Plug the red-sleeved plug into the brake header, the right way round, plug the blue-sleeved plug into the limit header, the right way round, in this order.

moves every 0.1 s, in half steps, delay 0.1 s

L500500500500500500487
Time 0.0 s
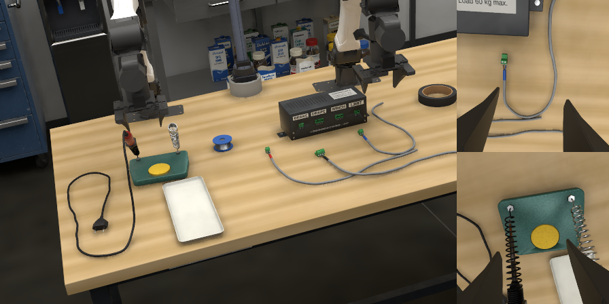C528 R427683630500600500599500511075 L575682647500600500599501512075

L485502498
L464508494499500502481
L436514489501498503500
L413518484500498504488
L397520480499496506500
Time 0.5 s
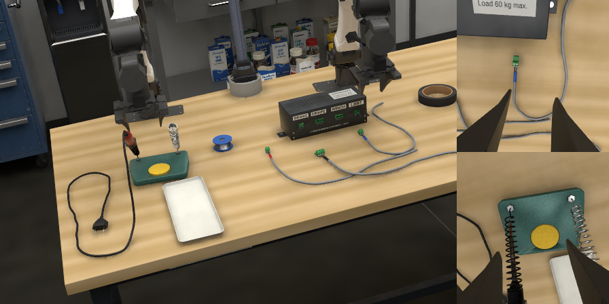C528 R427683630500600500599500511075 L567684646499600500599502512039

L391520479497496508487
L387522477499496509500
L384522477499496509500
L384522477499496509500
L385522480499496509500
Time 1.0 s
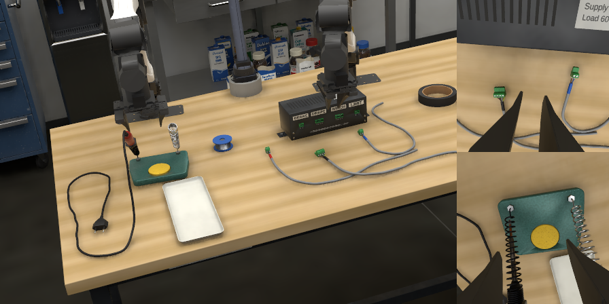C528 R427683630500600500599500511075 L542689641493600498599507515024

L385522480499496509500
L385522480499496509500
L388524480499496509500
L391524479499498509500
L400528483500498507500
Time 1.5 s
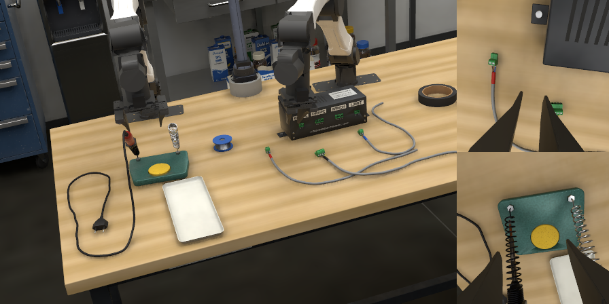C528 R427683630500600500599500511075 L516694636486599497598514517024

L416536488501498506500
L444540496
L471540498
L488532500
L496524500
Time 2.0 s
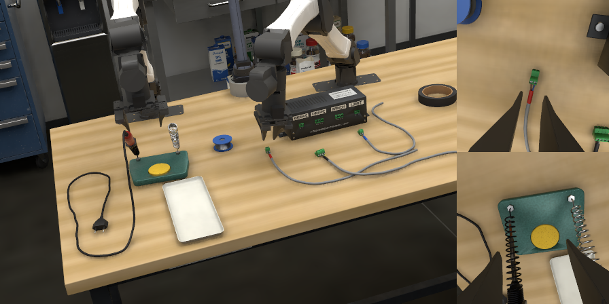C528 R427683630500600500599500511075 L502702634483599497597517517024

L498514499
hold
hold
L496516502503498507500
L496528502505498510500
L494530501505498510500
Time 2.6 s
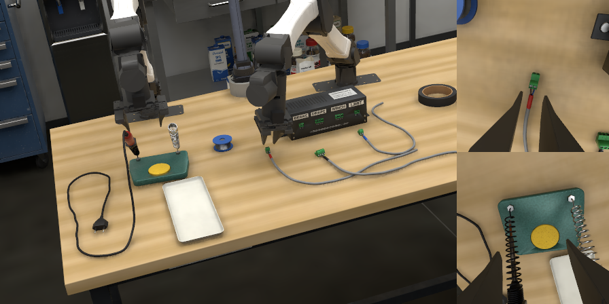C528 R427683630500600500599500511075 L501705634484599498597516517024

L496524500
L496518500
hold
hold
L499502502500500500476
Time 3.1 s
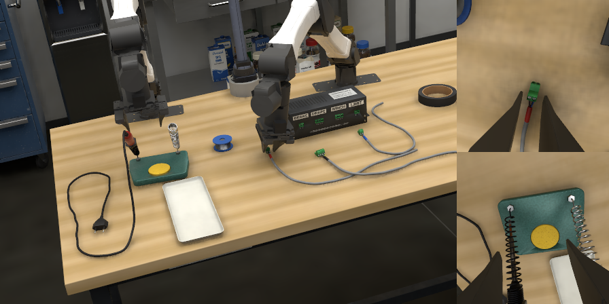C528 R427683630500600500599500511075 L501709634479598499596521519024

hold
hold
hold
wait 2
L500482500
L506462501501498498500
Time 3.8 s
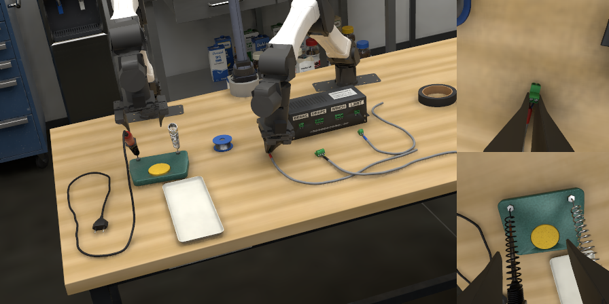C528 R427683630500600500599500511075 L501709634479598499596521519009

L535452501501494494500
L568456505503492488500
L594472504503490483500
L606486507503490480500
L600494513502492482500
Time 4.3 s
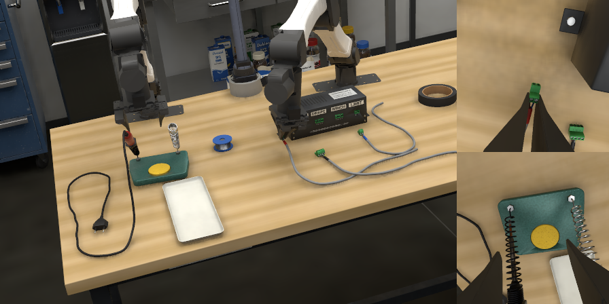C528 R427683630500600500599500511075 L513701635486599501596513524009

L582496520501494487500
L551496525501496491500
L521498527
L505498522
L502498513
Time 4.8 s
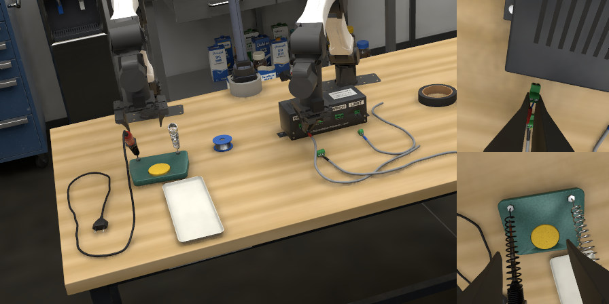C528 R427683630500600500599500511075 L526701640494600502596506528009

L500498504
hold
hold
hold
L500498504
L497500512
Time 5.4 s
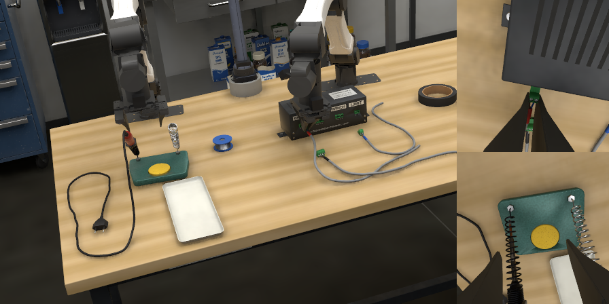C528 R427683630500600500599500511075 L526701641494600502596506527009

L497500512
L498500511
L498498511501498498500
L499498513503498499500
hold
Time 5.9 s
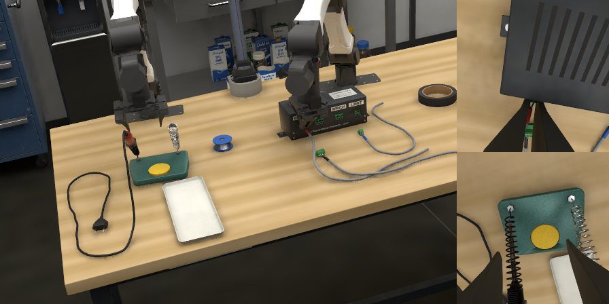C528 R427683630500600500599500511075 L525701644494600502596505528009

L500498507
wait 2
L499496516507498500500
L497496527513498498500
L494492543520498498500
L494490562527500498500
L494484578535500501500
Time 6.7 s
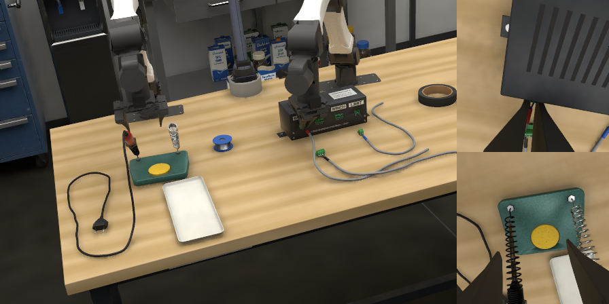C528 R427683630500600500599500511075 L525701645494600503596505528009

L493480595543498503500
L493476609549498505500
L493472621554498503500
L493468625559498504500
L493466628561498505500
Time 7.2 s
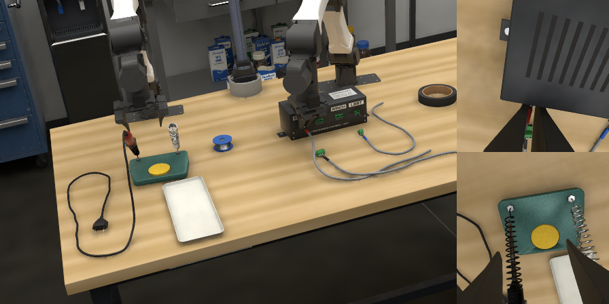C528 R427683630500600500599500511075 L524701647495600504596504527009

L495466622
hold
L495466622559498504500
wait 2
L496470601549498505500
L497478581540498504500
L498484560529498502500
L499490539520498503500
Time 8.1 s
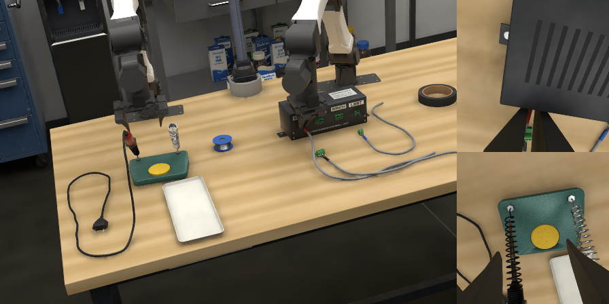C528 R427683630500600500599500511075 L524701647495600504596503527009

L500494519509498501500
L502498497497496501500
L502500485493496500500
L502500478488496500500
L499500478
L498500480491498499500
L498500480
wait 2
L498500480491498499515
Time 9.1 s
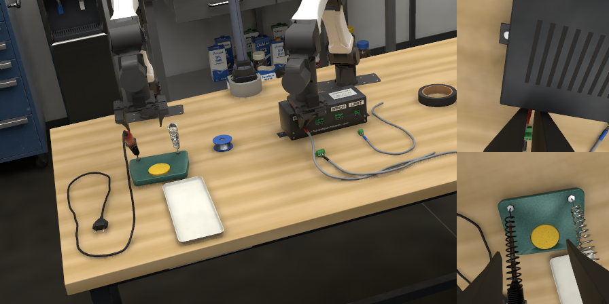C528 R427683630500600500599500511075 L525701646496600502596504528009

hold
hold
hold
hold
hold
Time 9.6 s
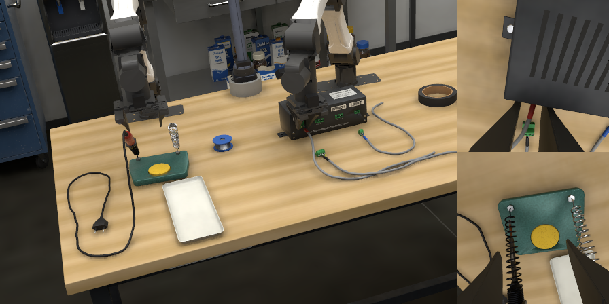C528 R427683630500600500599500511075 L525701644496600499596505528024

hold
L504476486
L513456480
L542450481498500499500
L576462491501504498500
L600482501503506499500
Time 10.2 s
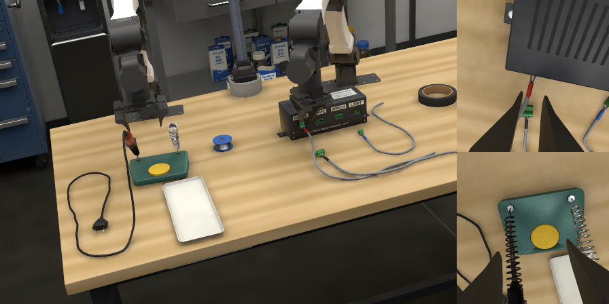C528 R427683630500600500599500511075 L529694641495600498596505529024

L611498508502506501500
L612512513502506501500
L610520512502508501500
L592528510
L571536507502506501500
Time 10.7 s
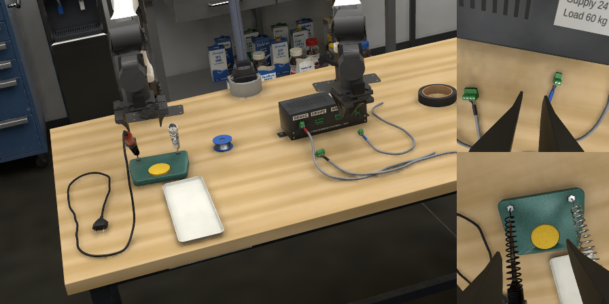C528 R427683630500600500599500511075 L554696643496600500597504524024

L542540505
L520538503
L504530500
L500520500
L498512499
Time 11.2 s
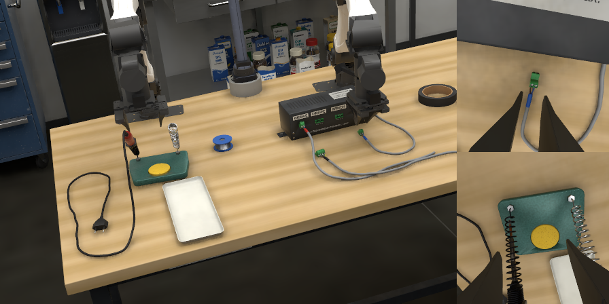C528 R427683630500600500599500511075 L562703644496600501597504522024

L498506499
hold
hold
L500512500500502500500
L500522500
L502530501501502498500
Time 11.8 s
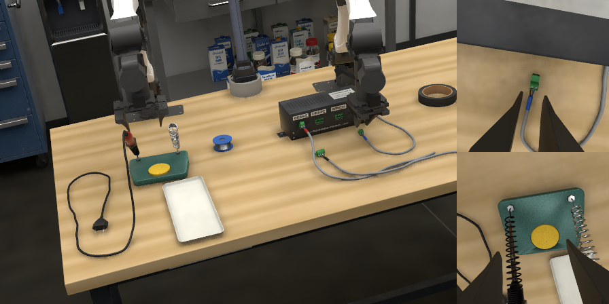C528 R427683630500600500599500511075 L562705644496600501597504522024

L500530500
L502526501
L500522500
hold
hold
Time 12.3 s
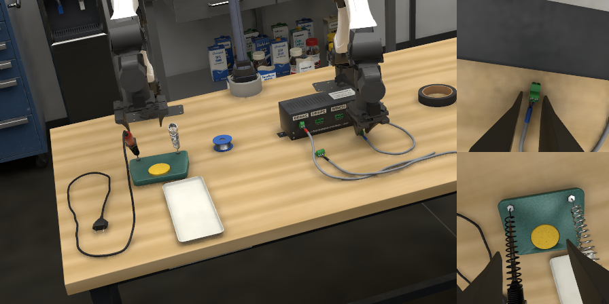C528 R427683630500600500599500511075 L562711644496600501597503522024

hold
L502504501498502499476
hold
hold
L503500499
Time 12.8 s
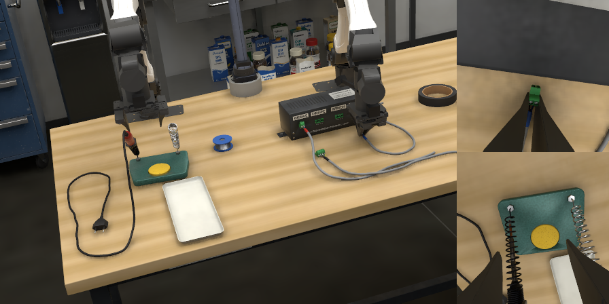C528 R427683630500600500599500511075 L562711644496600501598504522009

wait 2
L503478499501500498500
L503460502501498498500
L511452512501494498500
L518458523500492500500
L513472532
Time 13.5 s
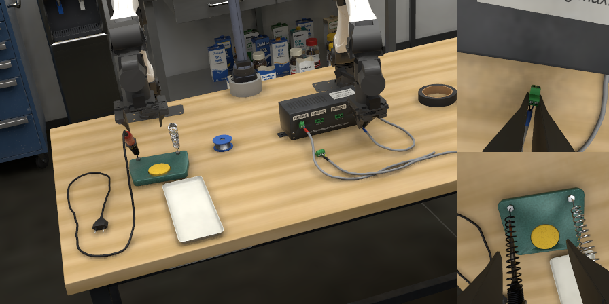C528 R427683630500600500599500511075 L563705645496600502597503524010

L505486534500496500500
L499496528501496498500
L498498518
L499498509
hold
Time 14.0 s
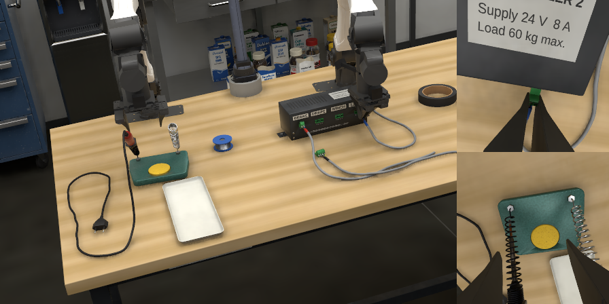C528 R427683630500600500599500511075 L564702651496600502596503526009

hold
hold
L502510485
L502522471498498499500
L502532463
L502536466
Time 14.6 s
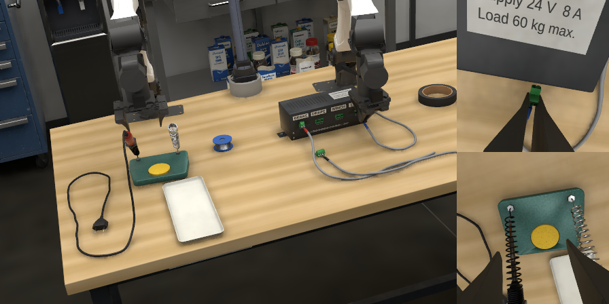C528 R427683630500600500599500511075 L564705648496600501596503526009

L500534477500498500500
L500528488500498500510
L500516493498498499509
hold
hold
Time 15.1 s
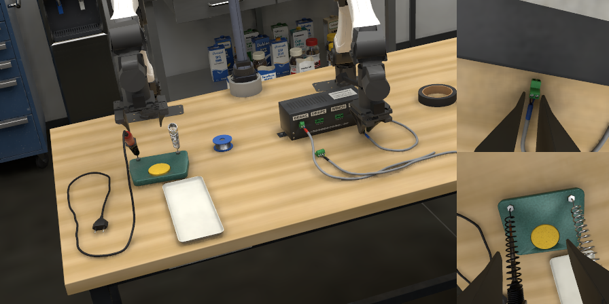C528 R427683630500600500599500511075 L564710645496600501596503527018

hold
hold
L500506504
L499508509
L499506509
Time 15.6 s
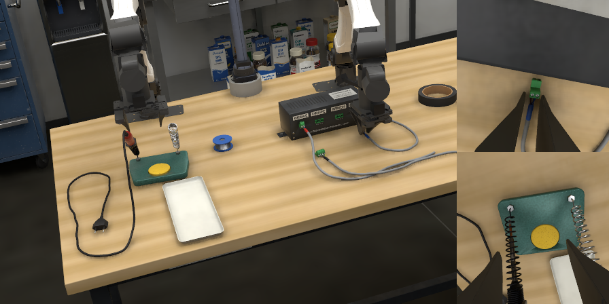C528 R427683630500600500599500511075 L563711645496600501596503527018

L499504506
hold
hold
L500502504
L500502504502500501482
hold
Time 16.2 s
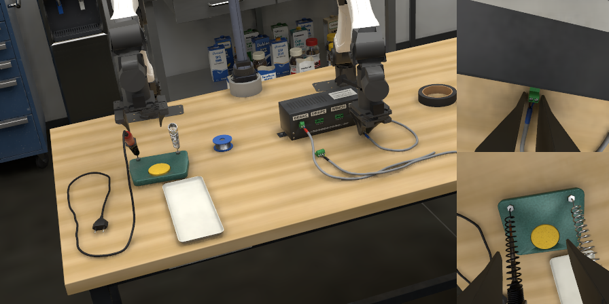C528 R427683630500600500599500511075 L563711646496600500596503527018

hold
hold
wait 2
L500482504
L501462506
L506448506
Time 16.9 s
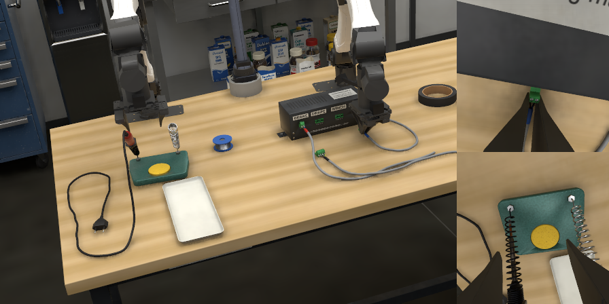C528 R427683630500600500599500511075 L563710646496600501596504527009

L509450508500502500500
L506464518
L500482523
L496494521
L498498515
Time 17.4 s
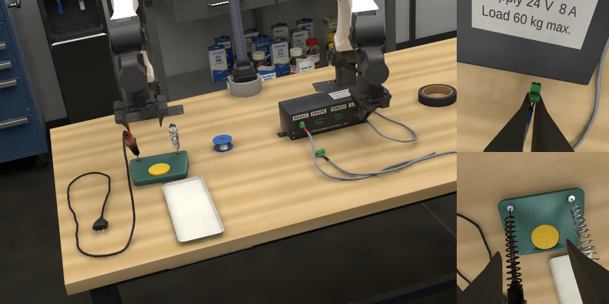C528 R427683630500600500599500511075 L564702649496600501596504526009

hold
hold
hold
L497500508
L496500514498500499500
L496500514
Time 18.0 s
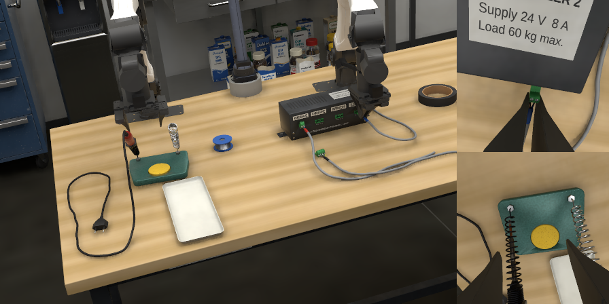C528 R427683630500600500599500511075 L564702651496600501596504526009

L498500511
L497500512502498501500
L496498514503498499500
L497498512503500499500
hold
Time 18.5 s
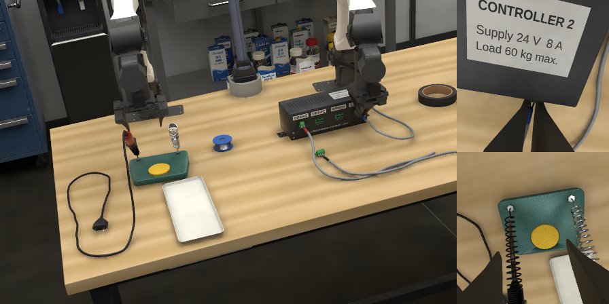C528 R427683630500600500599500511075 L563702654496600501596503526009

hold
L496498510
L494498510
L493496519508498503500
L491496530512498503500
L489492548521498504500
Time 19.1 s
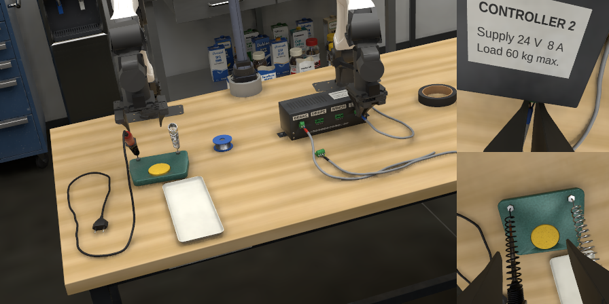C528 R427683630500600500599500511075 L563702654497600500597503526009

L488488565529500506500
L485484588538498507500
L482478604546498510500
L480474619553498509500
L477468632559498511500
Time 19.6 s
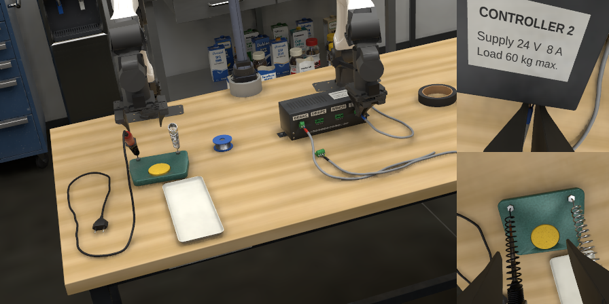C528 R427683630500600500599500511075 L562702655497600501597503526009

L478464637562500510500
L476462641565500512500
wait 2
L482468612553498509500
L486474590541498509500
L490482569532500506500
L492490547521500504500
L496494521509500501500
L501498498497500501500
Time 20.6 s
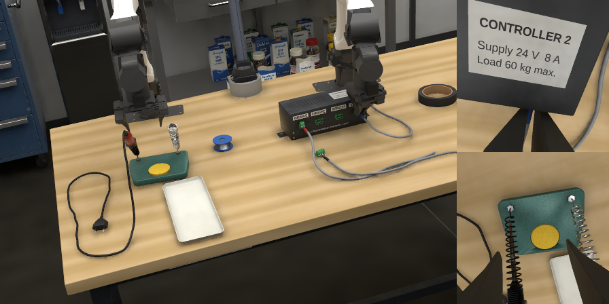C528 R427683630500600500599500511075 L562702656496600502597503526009

L502500485491498499500
L503500476488498497500
L503500476489500498500
hold
hold
L502500478489500498515
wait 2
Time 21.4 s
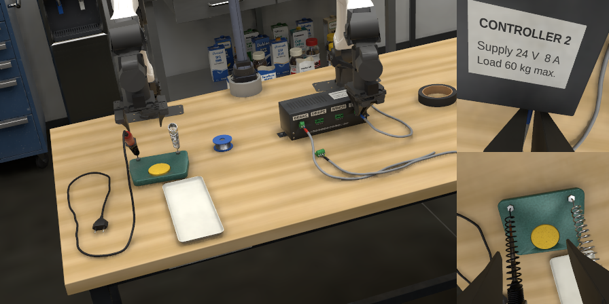C528 R427683630500600500599500511075 L562702655497600500596503526009

hold
L502496489
L503484488
L505466484
L506450483
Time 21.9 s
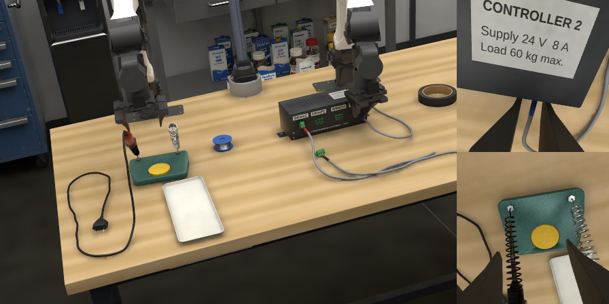C528 R427683630500600500599500511075 L563701652497600496596504526024

L509440482
L509442482
L507450485
L505468492
L505486496
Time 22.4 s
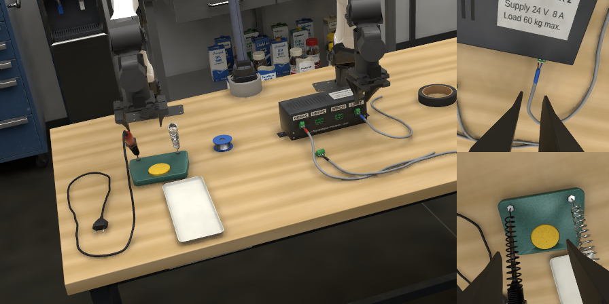C528 R427683630500600500599500511075 L564689648497600495596504527024

hold
hold
hold
hold
hold
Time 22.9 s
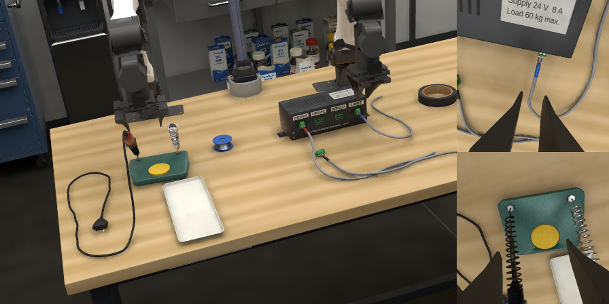C528 R427683630500600500599500511075 L564687647497600495596504527024

hold
hold
hold
hold
hold
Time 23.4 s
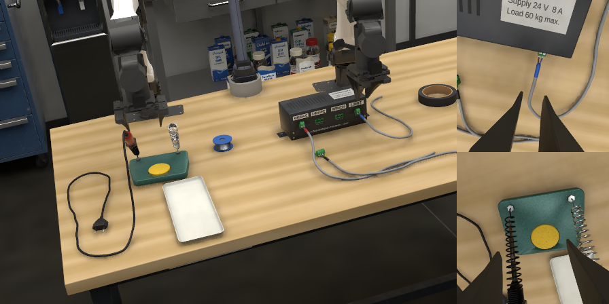C528 R427683630500600500599500511075 L564687647497600495596504527024

done
